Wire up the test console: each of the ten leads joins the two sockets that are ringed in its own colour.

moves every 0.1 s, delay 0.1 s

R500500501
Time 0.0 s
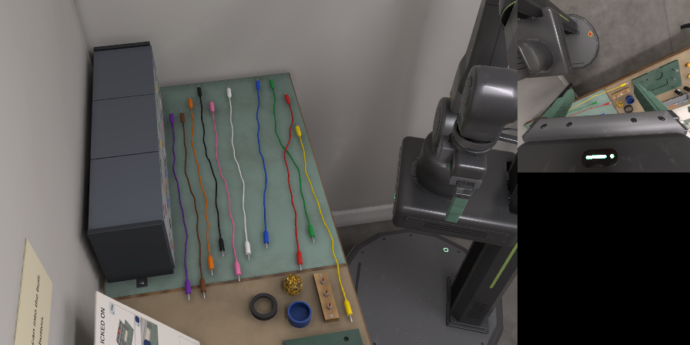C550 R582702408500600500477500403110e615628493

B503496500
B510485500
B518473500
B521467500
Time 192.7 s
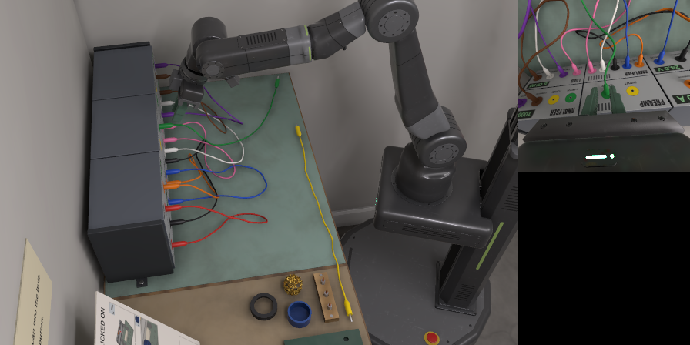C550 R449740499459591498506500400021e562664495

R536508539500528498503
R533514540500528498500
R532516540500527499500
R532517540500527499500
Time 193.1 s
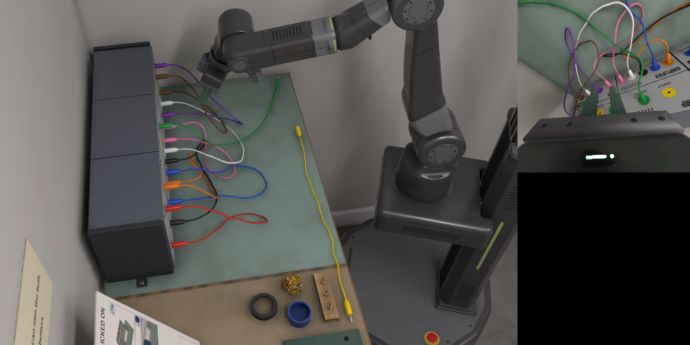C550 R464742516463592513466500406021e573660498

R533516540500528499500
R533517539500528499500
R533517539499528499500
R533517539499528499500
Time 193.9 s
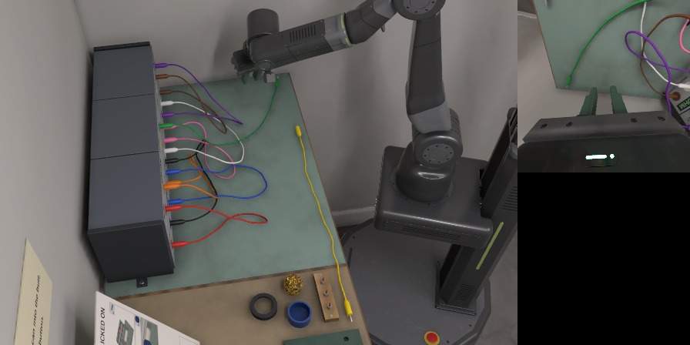C550 R492757551486593533408500462024e576659504

R535527541499524500500
R529523532499518500500
R520517522500512500500
R511508511500506499500
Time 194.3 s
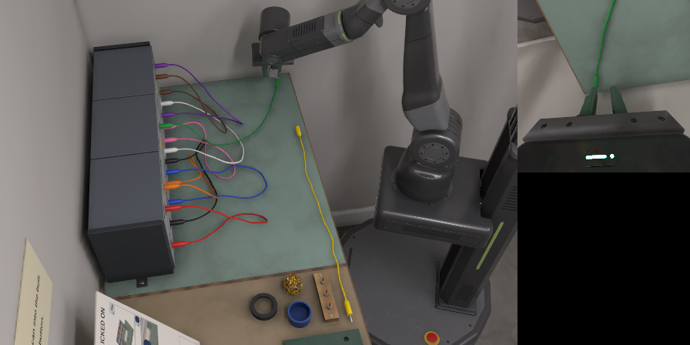C550 R506768568498594534400500496024e572660511

R504502503
hold
R500499499501500500500
hold
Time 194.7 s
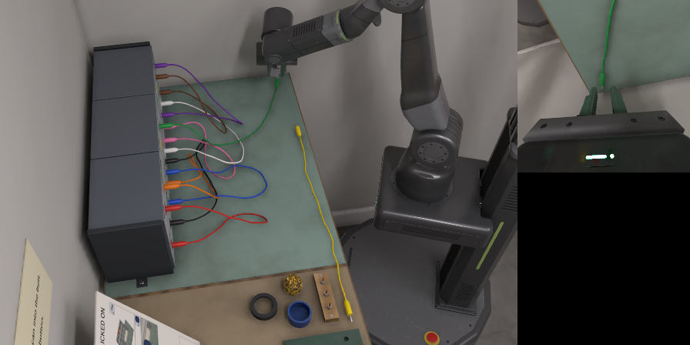C550 R508771571501594534400501501024e571661513

hold
R502509500500506500500
R503519500500512500500
R502522501500509500500
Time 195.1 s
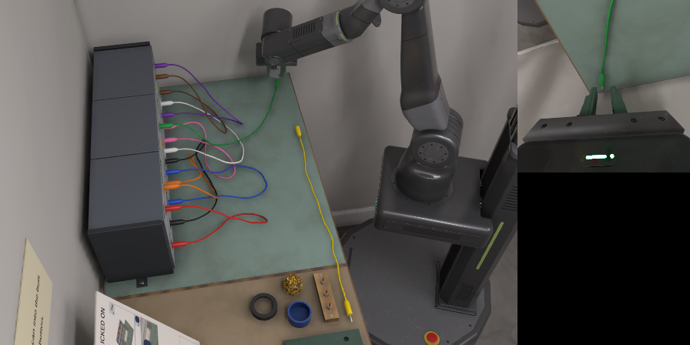C550 R509772571502594534400500505024e570661513

R501519503
R502512503
R501505501
R501501499
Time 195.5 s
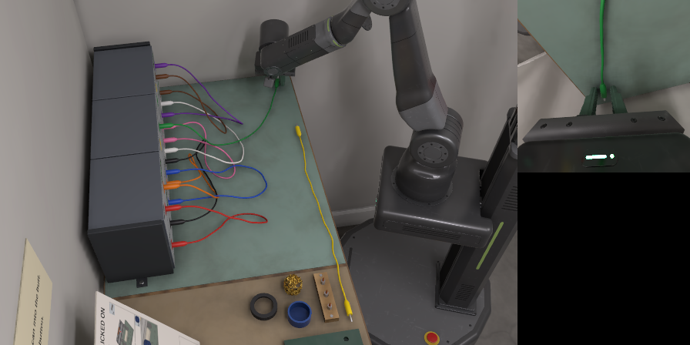C550 R509780572505594534401501513024e564664515

hold
hold
R501499499500500501476
hold
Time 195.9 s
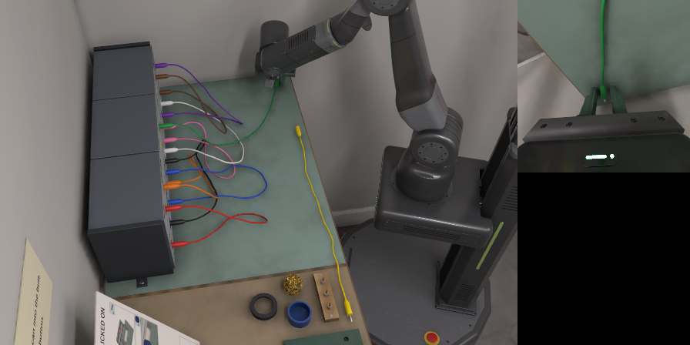C550 R509781572504594534401500513024e564664515

R501500500500500500500
hold
R500500500
hold
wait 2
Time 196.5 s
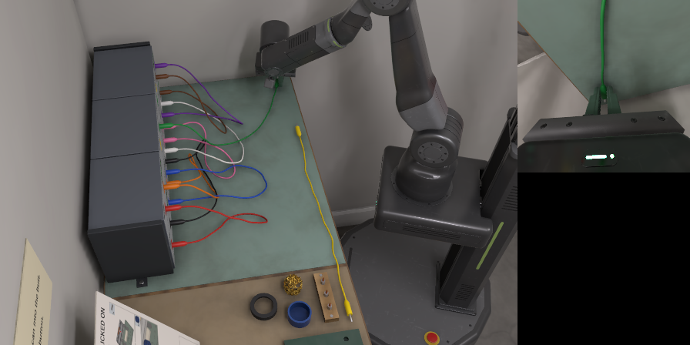C550 R509781572505594534401500513011e564664515

R500487497500497500500
R498472493500494500500
R495461487500490500500
R490457483500485500500
R481462477500478500500
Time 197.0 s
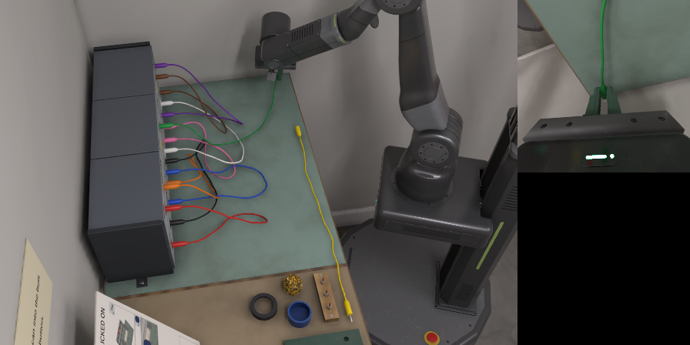C550 R508771569502594534400500504011e571661512

R473470473500474500500
R468479472500473500500
R466484472499472500500
R466486472499472500500
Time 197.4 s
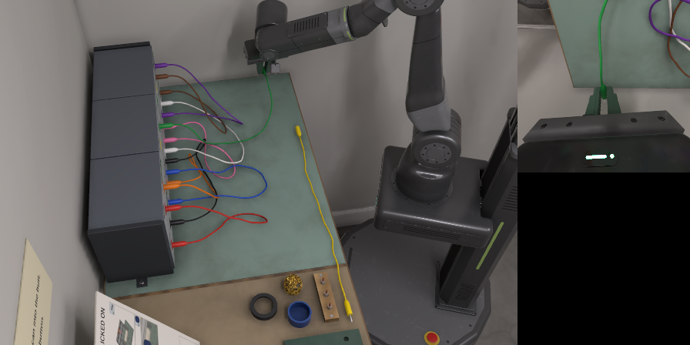C550 R495756556488594532407501463011e577658506

R466487471500472501500
R466488471500472501500
R466488471500472500500
R467488471499472500500
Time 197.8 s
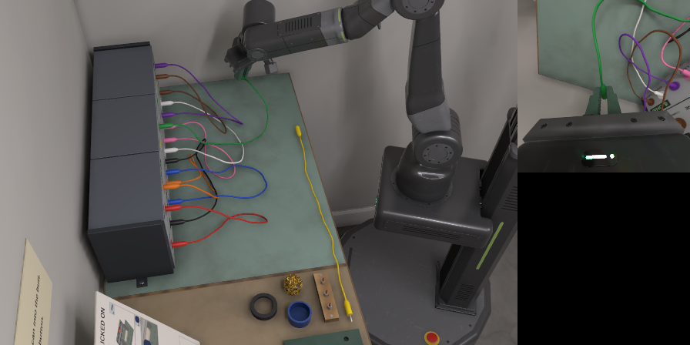C550 R482751545477594525427501432011e575659504

R467488471499472500500
R467487471500472501500
R466489471500472501500
R465491473500472500500
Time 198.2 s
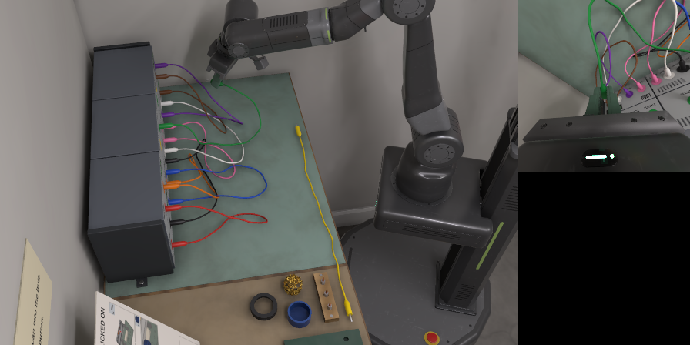C550 R467746532469594513462500408011e570661502

R464495476500473500500
R464501481499476500500
R467506487499480500500
R474507493500486501500
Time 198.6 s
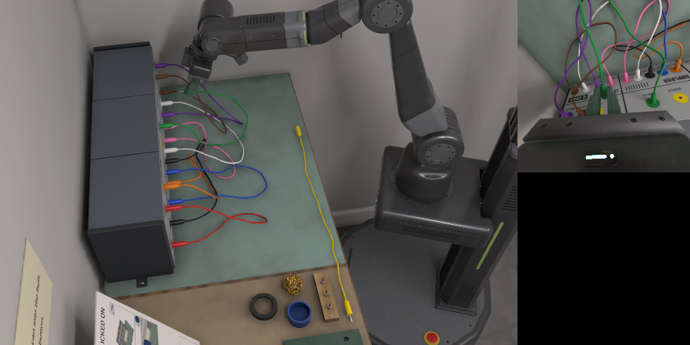C550 R451745522467594500500500400011e558666502

R483505496500491501500
R492502498
hold
hold
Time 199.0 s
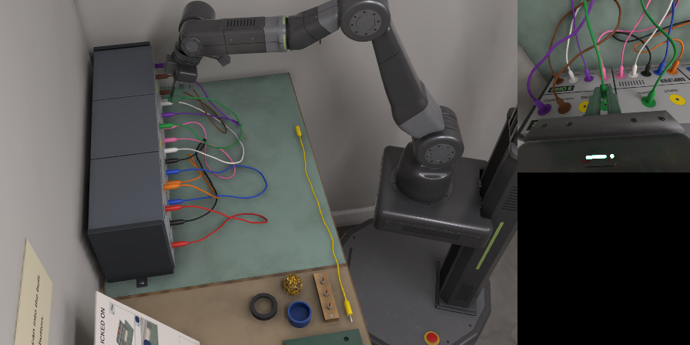C550 R442747519467594495516500401011e550670502

hold
R498499500500499500500
R495499499
R492499498500500500500
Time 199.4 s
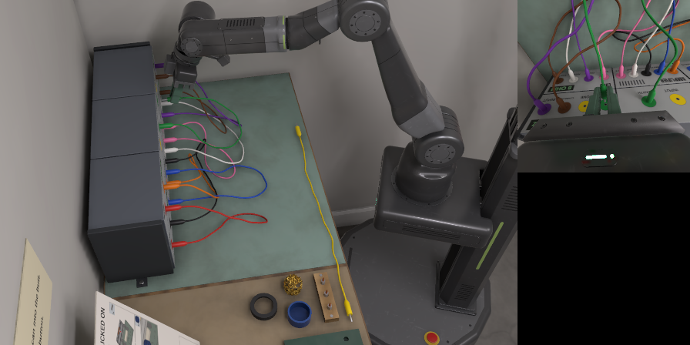C550 R442747519466594494516500401011e550671502

R491499498
R494499499
hold
hold
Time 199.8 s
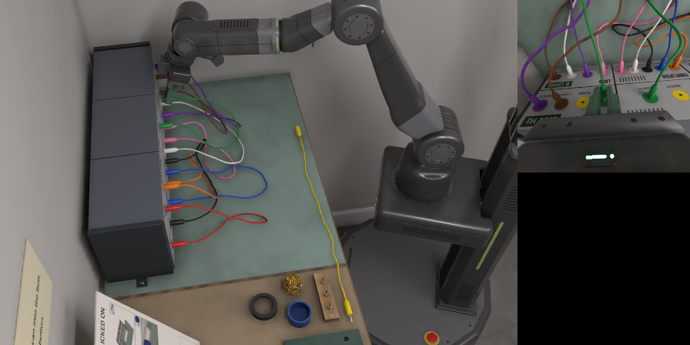C550 R439747519467594494516500401011e547672502

hold
R489500499
R481501497
R484501498
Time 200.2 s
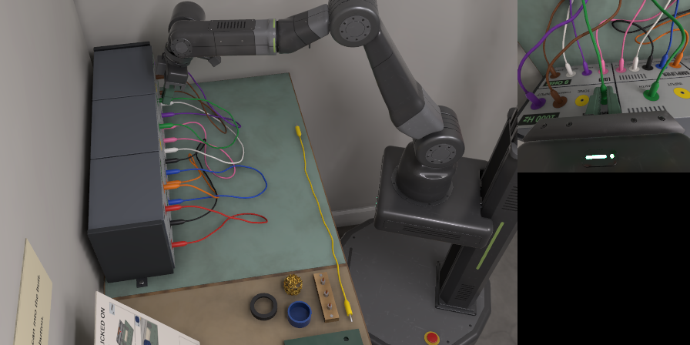C550 R436747518468594494516500401011e545674502

hold
hold
R495500500
R500499500500500504510
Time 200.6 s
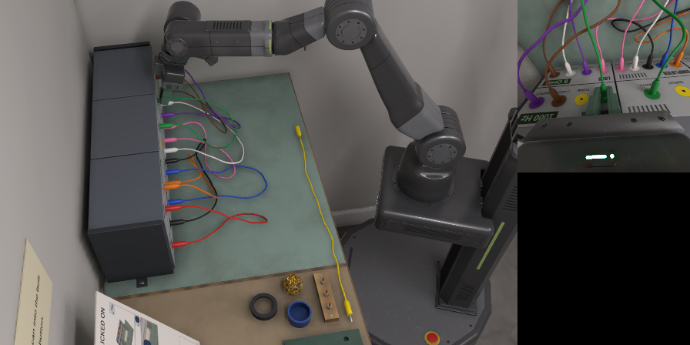C550 R436747518469595495516500401011e543676502

R501499500
hold
hold
hold
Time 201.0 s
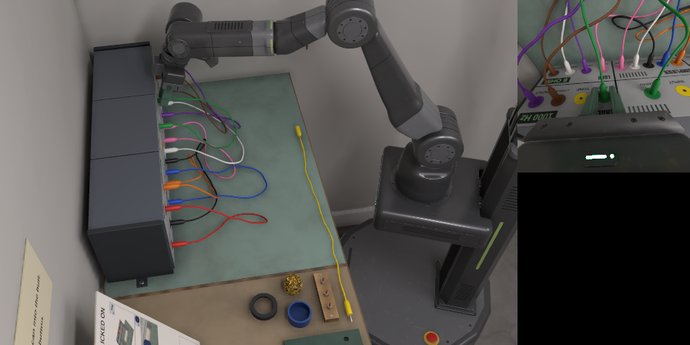C550 R436747518467594494516500401021e544674502

hold
hold
hold
R512486502500502500500
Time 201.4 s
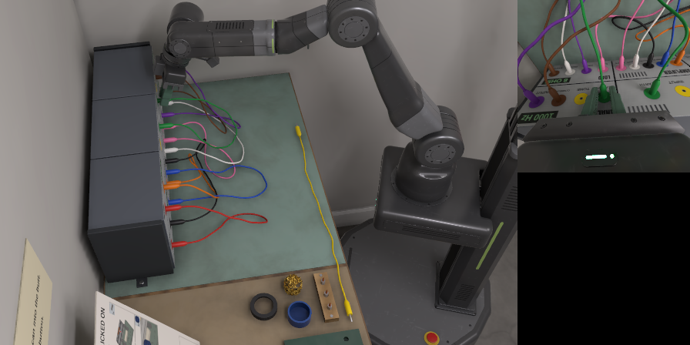C550 R436747518466594494516500401021e545674502

R525474504500506500500
R540474505500513500500
R550487504500521500500
R552500502500526500500
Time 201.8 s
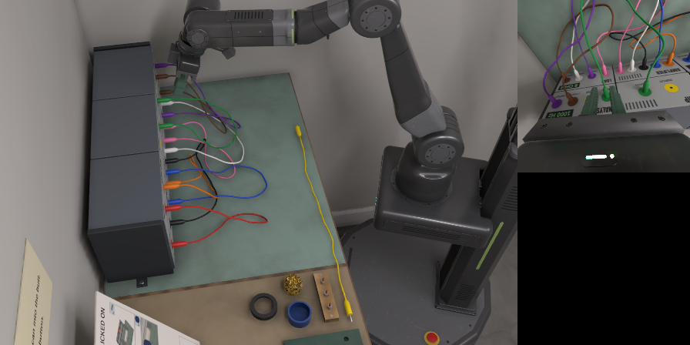C550 R451739520466594501497500400021e561665501

R550511501500528499500
R547517501500528499500
R547519501500528500500
R547519500500528500500
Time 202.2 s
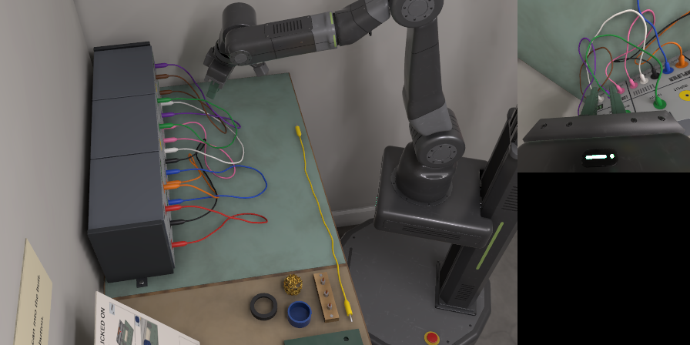C550 R470744521469594513461500408021e573660499

R547518500500528500500
R548519500500528499500
R548520500500528499500
R548521500500529500500
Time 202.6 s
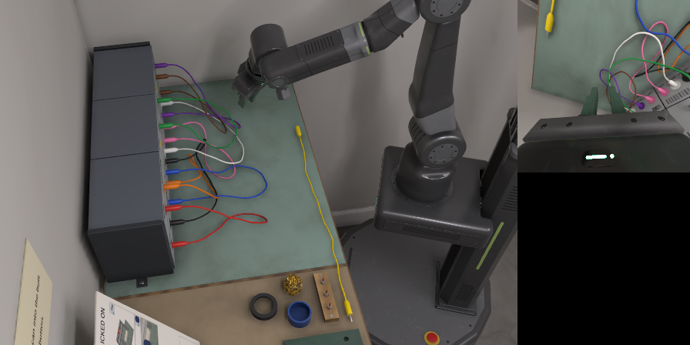C550 R490753521477594525427500432021e584656498

R550522500500529500500
R553526499500527500500
R552529499500525500500
R543526499500520500500
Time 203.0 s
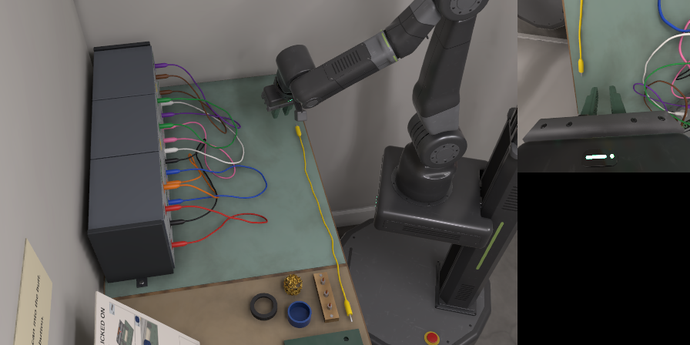C550 R515765521490594533404500471021e594655498

R530519499500514500500
R516510499499507499500
R505503500
hold
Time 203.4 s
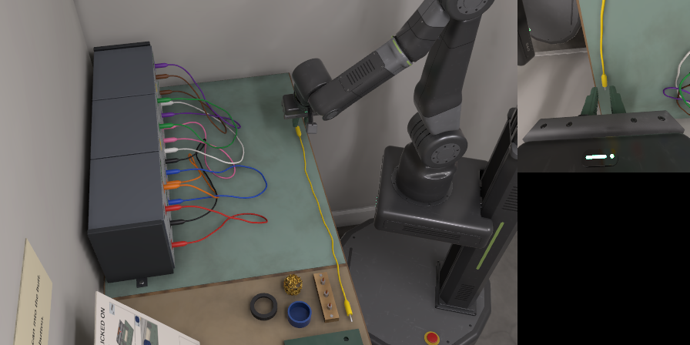C550 R523770521495594534401500484021e595655498

R500500500500500500500
R500500500
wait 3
R500500500
R499500500
hold
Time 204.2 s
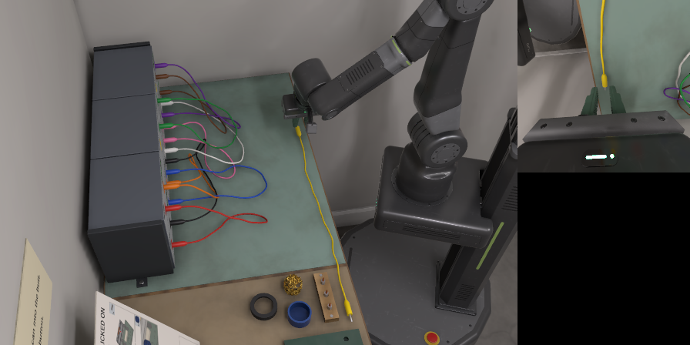C550 R523770521495594534401500484021e595655498

R500500500
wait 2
R500509503
R499518505
R499521505500501500500
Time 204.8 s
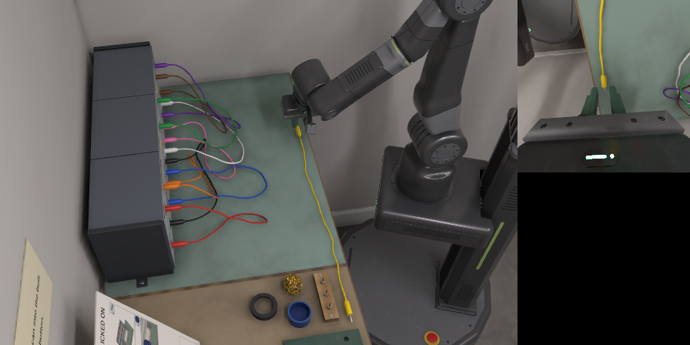C550 R523772521495594534401500484021e593655497

R499518504
R500513502
R501508501
R500503500
